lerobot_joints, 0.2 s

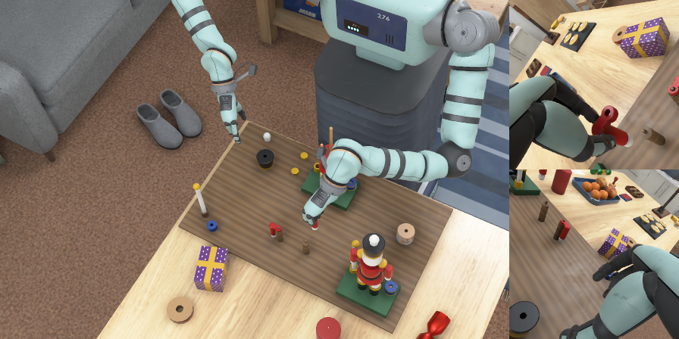R joints 73 92 -94 133 56 -32 75, 396 -241 181, -9 24 -97, 94 34 0, 43, tips 12 1 104, 12 77 105, 5 36 62. L joints 46 22 -32 100 56 -104 68, 547 58 185, 1 0 -100, -97 24 -1, 5, tips 13 -26 104, 13 -50 105, 6 -37 53. Torso joints 293. Base. Camera 1242 452 1755, -41 -32 -85, -50 86 -9
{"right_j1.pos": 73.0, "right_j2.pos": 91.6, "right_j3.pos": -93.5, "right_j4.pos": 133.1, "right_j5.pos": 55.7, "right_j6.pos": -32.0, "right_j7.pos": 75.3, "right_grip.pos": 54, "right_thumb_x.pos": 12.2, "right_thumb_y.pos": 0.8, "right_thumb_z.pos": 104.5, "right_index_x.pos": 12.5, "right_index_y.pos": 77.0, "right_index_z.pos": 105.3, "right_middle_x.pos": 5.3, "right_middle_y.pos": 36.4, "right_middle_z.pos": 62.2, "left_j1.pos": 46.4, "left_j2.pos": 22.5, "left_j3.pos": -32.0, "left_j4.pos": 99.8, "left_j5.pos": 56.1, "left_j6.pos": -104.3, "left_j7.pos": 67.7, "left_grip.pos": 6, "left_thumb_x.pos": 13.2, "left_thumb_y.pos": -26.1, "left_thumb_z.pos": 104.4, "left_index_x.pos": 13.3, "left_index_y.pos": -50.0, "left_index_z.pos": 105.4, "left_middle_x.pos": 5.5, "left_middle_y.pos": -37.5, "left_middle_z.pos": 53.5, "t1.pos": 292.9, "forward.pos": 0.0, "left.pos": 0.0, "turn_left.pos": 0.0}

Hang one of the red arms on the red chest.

{"right_j1.pos": 72.9, "right_j2.pos": 91.6, "right_j3.pos": -93.5, "right_j4.pos": 133.1, "right_j5.pos": 55.7, "right_j6.pos": -32.0, "right_j7.pos": 75.3, "right_grip.pos": 54, "right_thumb_x.pos": 12.1, "right_thumb_y.pos": 0.9, "right_thumb_z.pos": 104.5, "right_index_x.pos": 12.5, "right_index_y.pos": 77.2, "right_index_z.pos": 105.3, "right_middle_x.pos": 5.3, "right_middle_y.pos": 36.6, "right_middle_z.pos": 61.9, "left_j1.pos": 45.4, "left_j2.pos": 22.4, "left_j3.pos": -30.1, "left_j4.pos": 110.6, "left_j5.pos": 64.0, "left_j6.pos": -119.4, "left_j7.pos": 78.0, "left_grip.pos": 0, "left_thumb_x.pos": 14.1, "left_thumb_y.pos": -37.8, "left_thumb_z.pos": 100.6, "left_index_x.pos": 15.2, "left_index_y.pos": -38.2, "left_index_z.pos": 101.4, "left_middle_x.pos": 5.5, "left_middle_y.pos": -37.5, "left_middle_z.pos": 53.4, "t1.pos": 292.9, "forward.pos": 0.1, "left.pos": 0.2, "turn_left.pos": 0.0}
